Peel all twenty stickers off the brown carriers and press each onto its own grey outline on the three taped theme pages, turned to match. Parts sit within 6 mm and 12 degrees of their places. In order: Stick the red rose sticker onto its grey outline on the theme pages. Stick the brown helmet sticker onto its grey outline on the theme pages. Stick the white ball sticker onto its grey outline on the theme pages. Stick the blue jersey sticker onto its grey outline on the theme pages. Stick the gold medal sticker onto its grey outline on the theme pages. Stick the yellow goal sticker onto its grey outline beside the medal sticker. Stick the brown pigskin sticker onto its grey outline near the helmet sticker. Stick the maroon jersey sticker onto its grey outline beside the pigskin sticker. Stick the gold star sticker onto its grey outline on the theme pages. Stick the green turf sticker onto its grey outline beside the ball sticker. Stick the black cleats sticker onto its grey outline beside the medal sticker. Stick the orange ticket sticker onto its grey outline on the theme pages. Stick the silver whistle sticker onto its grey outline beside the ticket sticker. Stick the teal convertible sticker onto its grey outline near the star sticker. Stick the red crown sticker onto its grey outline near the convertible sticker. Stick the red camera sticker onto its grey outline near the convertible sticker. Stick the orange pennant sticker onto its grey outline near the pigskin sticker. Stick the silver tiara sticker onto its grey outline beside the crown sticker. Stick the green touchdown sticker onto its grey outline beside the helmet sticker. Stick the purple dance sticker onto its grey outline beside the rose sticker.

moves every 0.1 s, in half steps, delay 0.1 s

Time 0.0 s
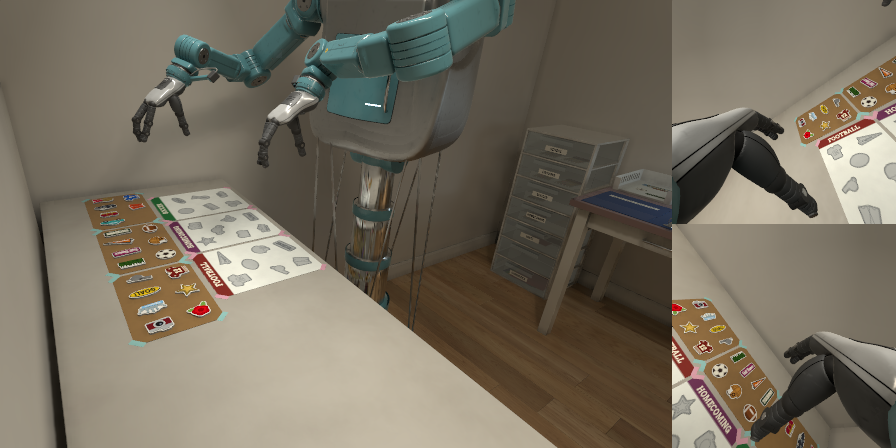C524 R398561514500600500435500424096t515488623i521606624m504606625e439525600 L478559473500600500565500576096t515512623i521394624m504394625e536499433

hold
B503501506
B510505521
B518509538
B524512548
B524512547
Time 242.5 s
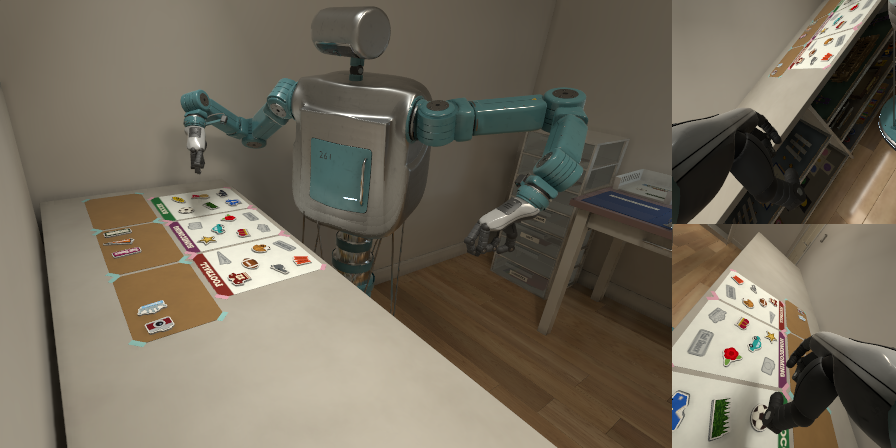C524 R405600559500600500515500401028t516517606i516577608m506543574e433584633 L591600446500600500595500531028t516483607i516424607m506456575e645530512

B509503451
B511504441
B512504435
B513504432
B513504434
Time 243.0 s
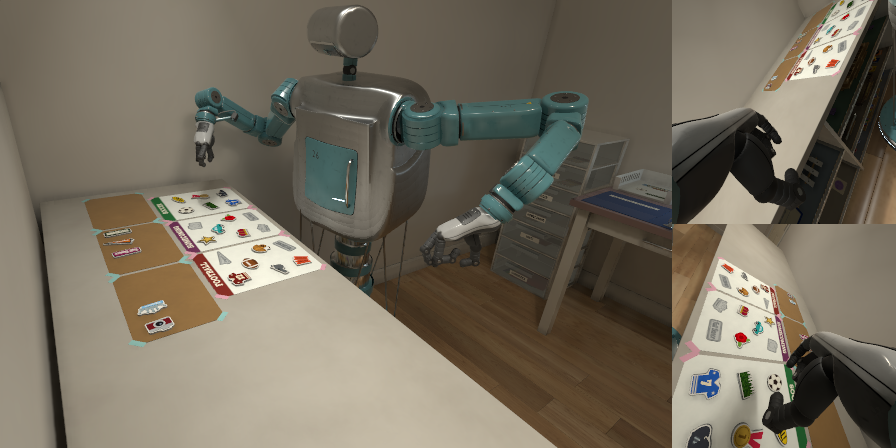C524 R404600579500600499493499400028t516517606i516577608m506543574e447584645 L562600430500600501599500510028t516483607i516424607m506456575e631530486

B511504441
B509503451
B507502464
B504502479
B502501491
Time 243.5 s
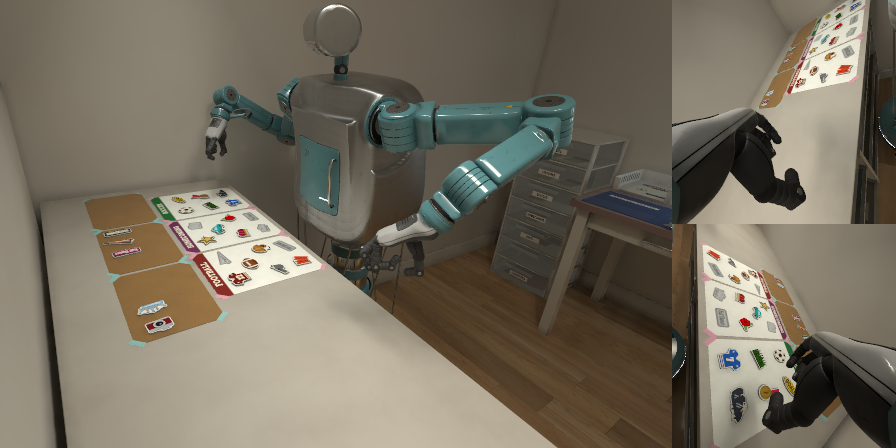C524 R408600597500600499474499403028t516517606i516577608m506543574e463584655 L534600421500600501600500491028t516483607i516424607m506456575e610530460

B502502488
B504504474
B506506458
B508507445
B510509436
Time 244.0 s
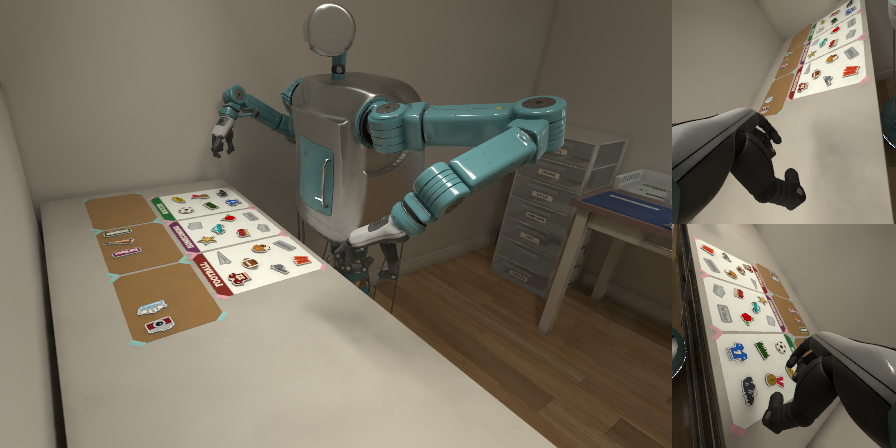C524 R412600606500600500465500406028t516517606i516577608m506543574e472584657 L520600418500600500598500481028t516483607i516424607m506456575e601530451

B511510432
B511509433
B510508438
B508507446
B506506458
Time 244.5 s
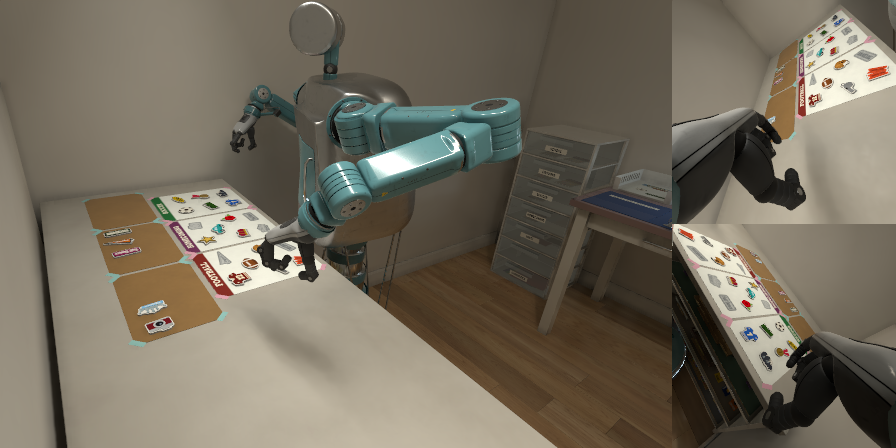C524 R426600625500600499443499418028t516517606i516577608m506543574e497584660 L484600416500600500590500457028t516483607i516424607m506456575e570530428

B504504473
B502502488
hold
hold
hold
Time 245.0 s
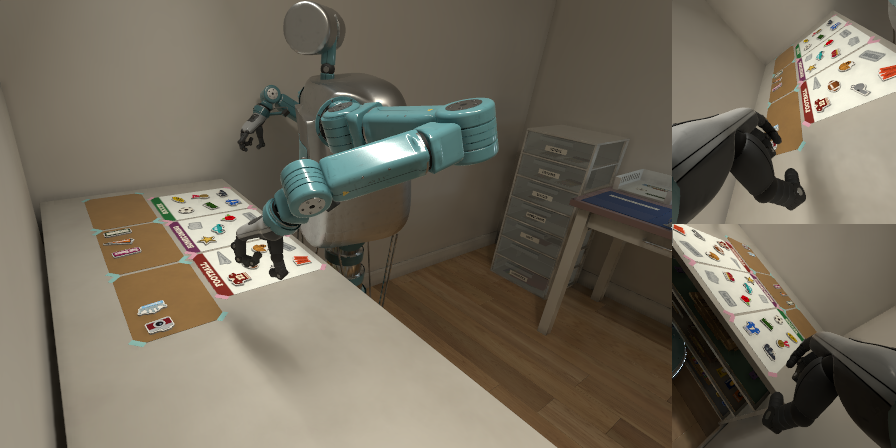C524 R431600630500600500437499422028t516517606i516577608m506543574e506584660 L474600417500600500587500451028t516483607i516424607m506456575e558530421

hold
L477504500500504500500
L449512499500508500500
L421526496500514500500
L405536494500516500500
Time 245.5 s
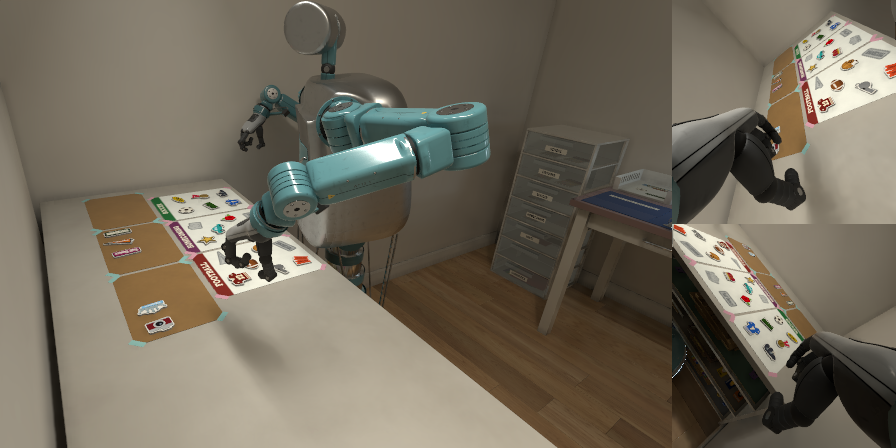C524 R431600630500600500437500422028t516517606i516577608m506543574e506584660 L467602417500600500585500447028t516483607i516424607m506456575e554531418

L398546496500516500500
L397554498499518502500
L397562498497518501500
L401568497497516501500
L414564498499514502500
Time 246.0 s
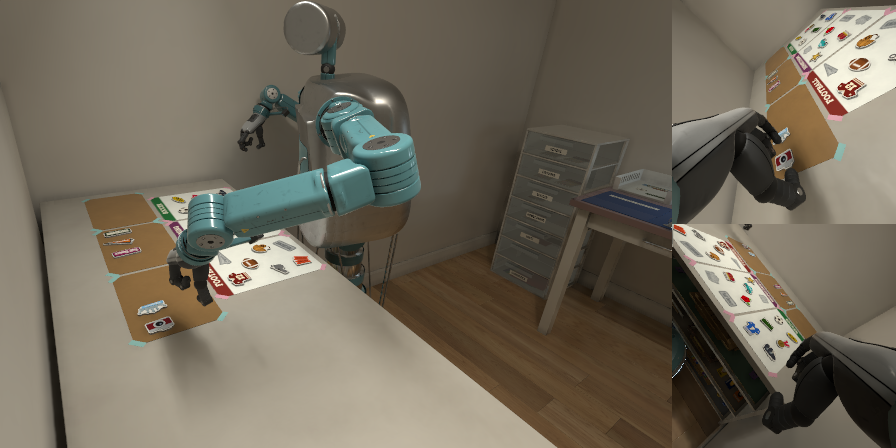C524 R431600630500600500437500422028t516517606i516577608m506543574e506584660 L439616416501600500575500434028t516483607i516424607m506456575e525543405

L431554497499512502500
L454540499497508501500
L473528499497504501500
L488514498
L496504499500500500500
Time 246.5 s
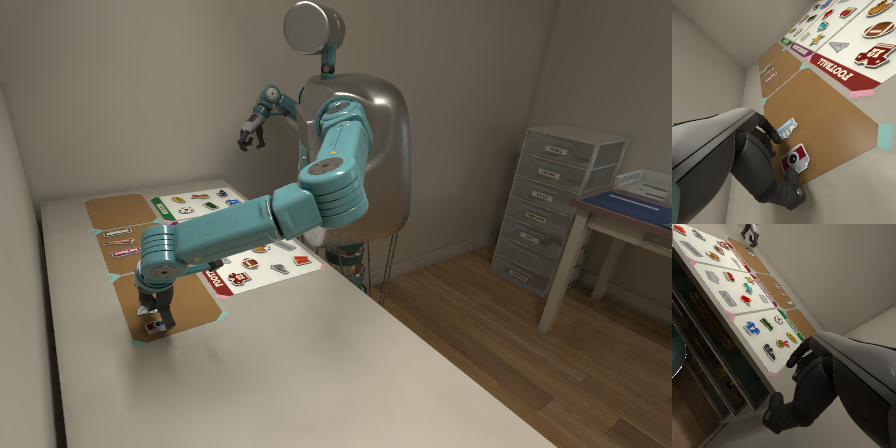C524 R431600630500600500437500422028t516517606i516577608m506543574e506584660 L425628416500600500569500428028t516483607i516424607m506456575e505553405

hold
hold
hold
L500510500
L503522499
L503524499
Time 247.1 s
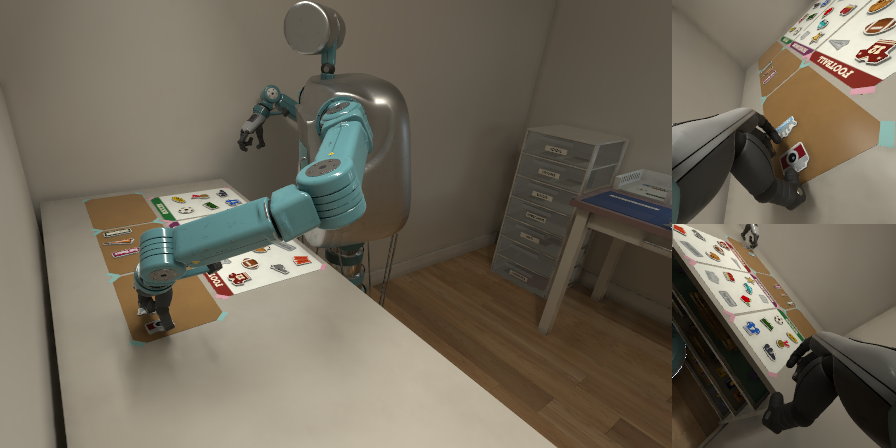C524 R431600630500600500437500422028t516517606i516577608m506543574e506584660 L425629415500600500569500428028t516483607i516424607m506456575e505554405

L500520500
L500516500
L500514500
hold
hold
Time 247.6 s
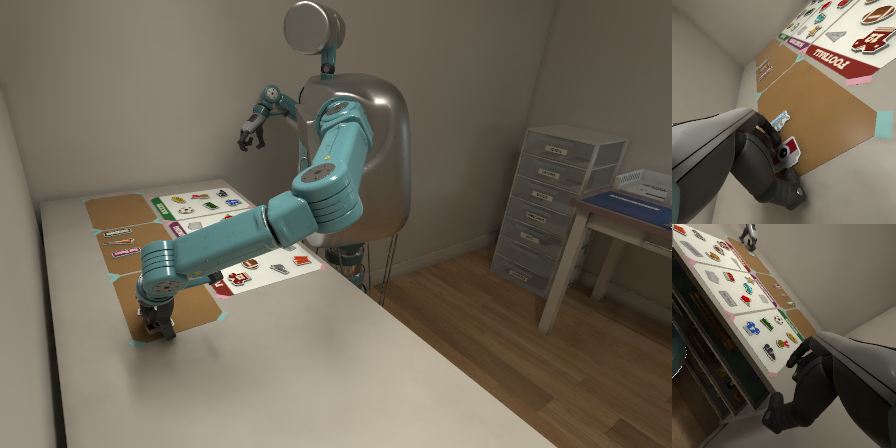C524 R431600630500600500437500422028t516517606i516577608m506543574e506584660 L425634415500600500569500428028t516483607i516424607m506456575e503556405

Lt500497500i500502501
Lt500495500i500505501
hold
Lt501496500i501505500
Li501505500
Lt500502500i500501500m500500499
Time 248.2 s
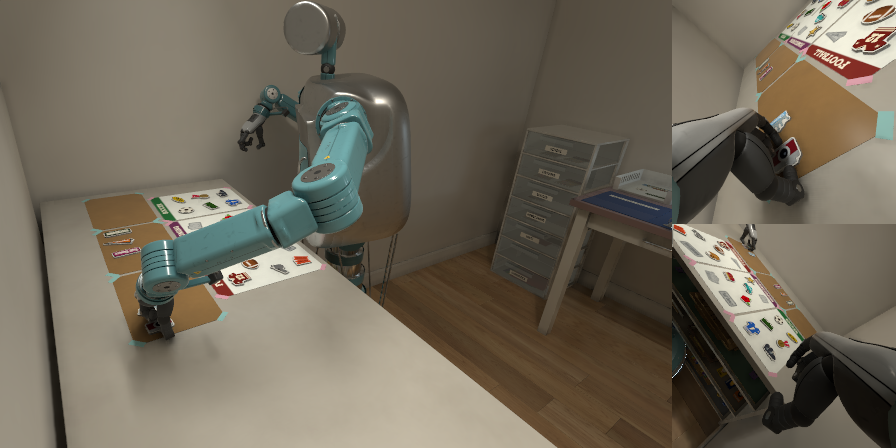C524 R431600630500600500437500422028t516517606i516577608m506543574e506584660 L425634415500600500569500428021t517479607i517428608m506456575e503556405

Lt500499499i501504499m500500498
Lt500495498i501507497m500500497
Lt500493498i501508497m500500497
L503500499t500492498i501510497m500500497
L501498498t501492498m500500497
L501494498m500500497
L500490500m500500497
L499486502
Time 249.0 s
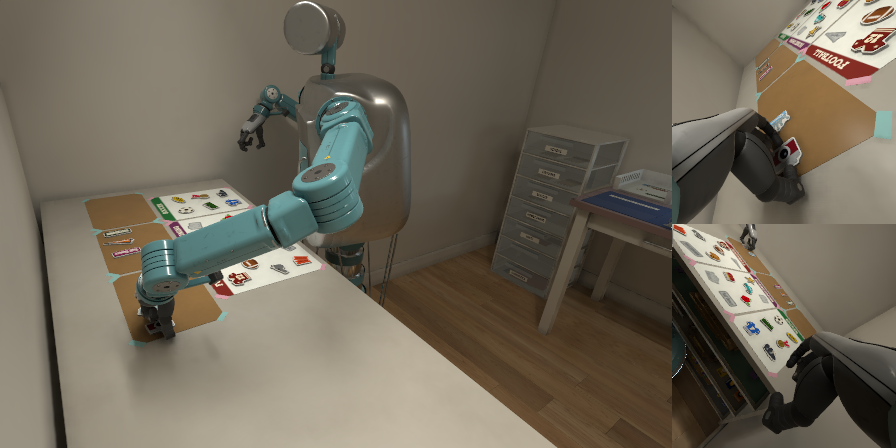C524 R431600630500600500437500422028t516517606i516577608m506543574e506584660 L426634415500600500569500428020t517478607i517429608m506456569e503555405

L498482506500502500500m500500497
L495482526500512500500
L490484552500524500500m500500497
L486486584500538500500e466502505
L483488604500546500500e451504508
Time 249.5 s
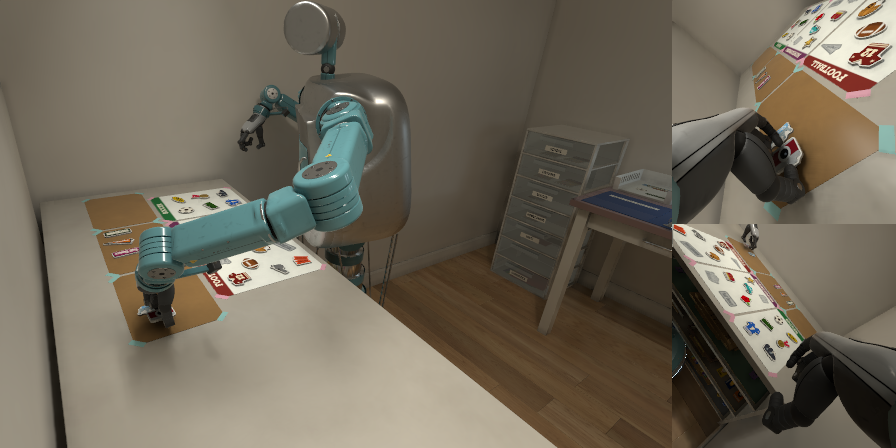C524 R431600630500600500437500422028t516517606i516577608m506543574e506584660 L425629421500600500563500422020t517478607i517429608m506456565e503555405

L479488614500550500500m500499498
L481490614500552500500
L481490614502552501500
L481492614503552499500
L481494614501552498500e416512541
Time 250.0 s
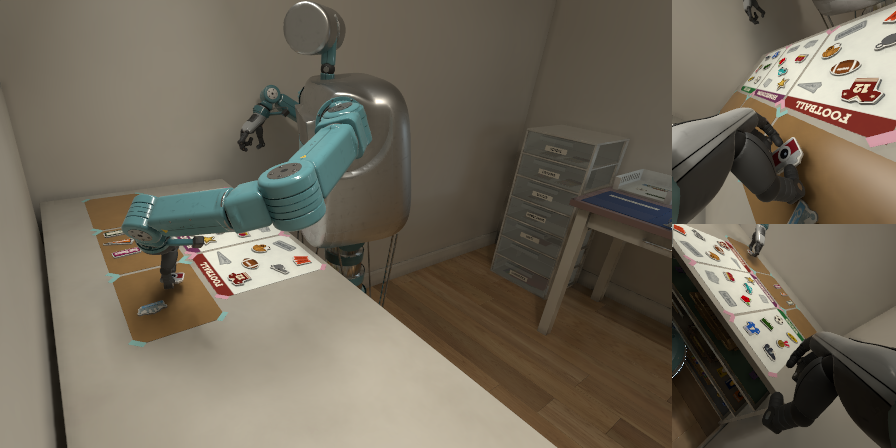C524 R431600630500600500437500422028t516517606i516577608m506543574e506584660 L420626451499600500521500402021t517478607i517429608m506455562e487558409

L479496614500550500500e411508549
L479498614500550500500
L482500612500550500500
L482500612500550500500
L481502614500552500500e416510594
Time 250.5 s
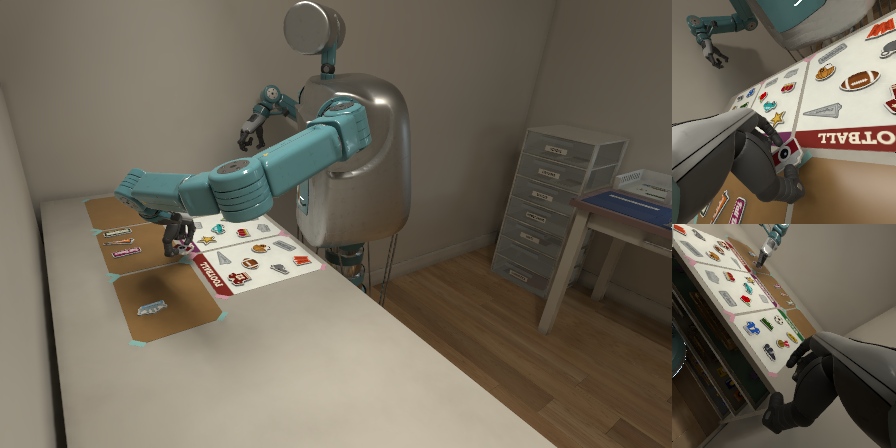C524 R431600630500600500437500422028t516517606i516577608m506543574e506584660 L414626481500600500473500404021t517478607i517429608m506455562e464562424

L481504614500552500500e421506606
L479506614500550500500e431506618
L481508614502550501500e439506631
L482508612502550501500
L485508597499542502500t499492497i502510496
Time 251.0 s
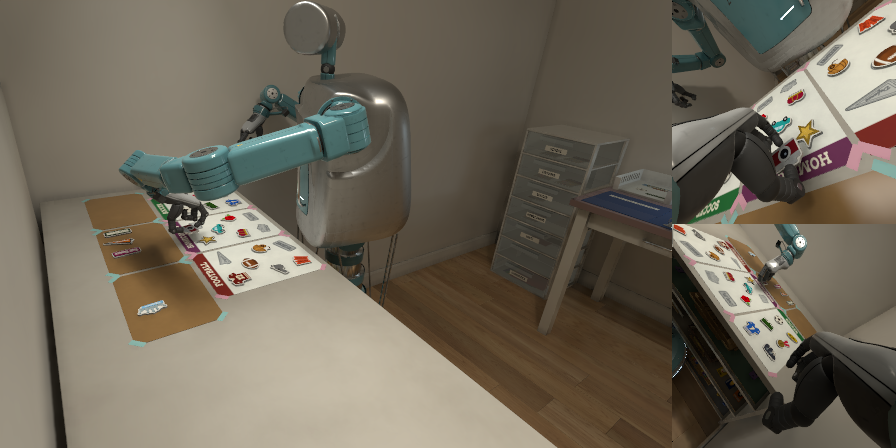C524 R431600630500600500437500422028t516517606i516577608m506543574e506584660 L409627512501600500432501427021t517478607i517429608m506455562e443564455

L488508578499534502500
L490508552499524502500
L495508532500514500500
L497504514500506500500
L499502504
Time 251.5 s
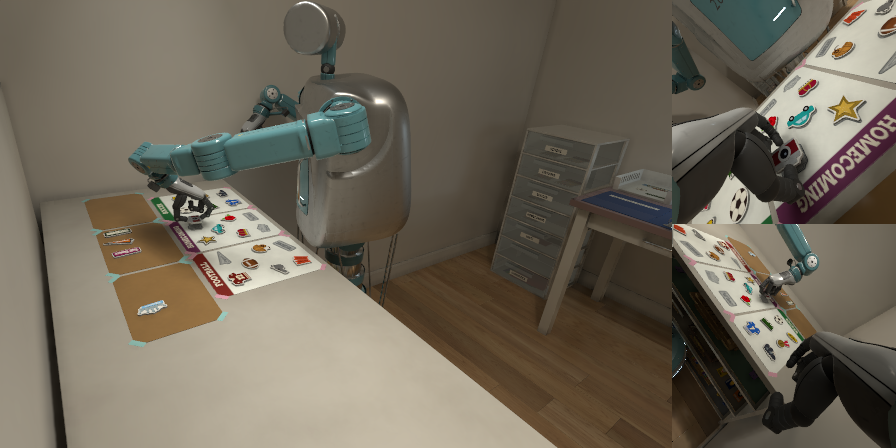C524 R431600630500600500437500422028t516517606i516577608m506543574e506584660 L406629530501600500414501450021t517478607i517429608m506455562e439565484

hold
hold
hold
L500508500
L499516502499500502500
L499520502
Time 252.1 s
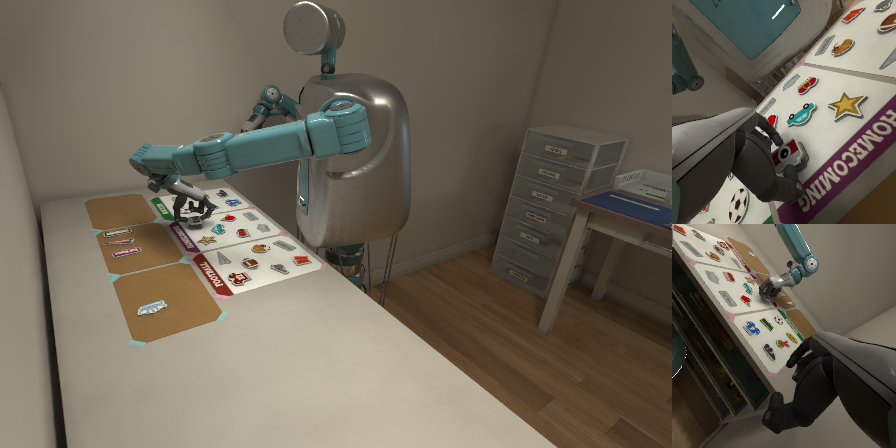C524 R431600630500600500437500422028t516517606i516577608m506543574e506584660 L406630531500600500413500450021t517478607i517429608m506455562e439565485

L500518500
L500516500
L500512500
L500506500
hold
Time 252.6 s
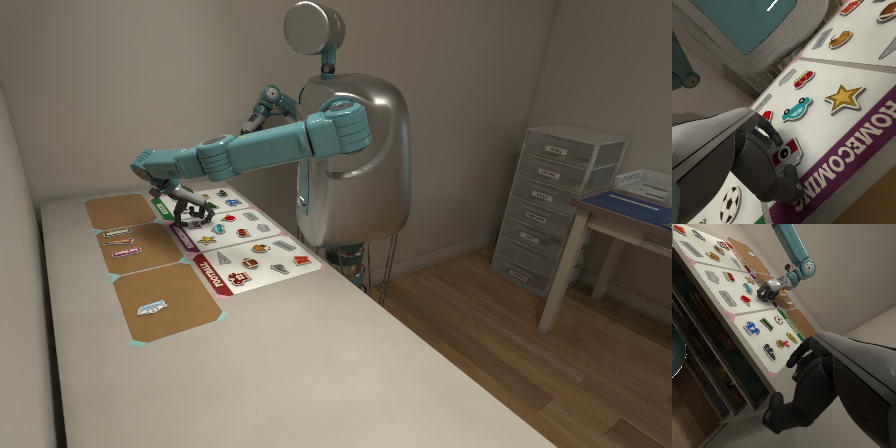C524 R431600630500600500437500422028t516517606i516577608m506543574e506584660 L406634531500600500413500450021t517478606i517429608m506455562e440567487

hold
L500504500t500496499i501505498
L500502500t500500501i500501500
L500500500t500501500i500499500
L500498500t500502500i500498500
L500492500t500503500i500497500
L502486501t499503500
L504484501i499497500m500501504
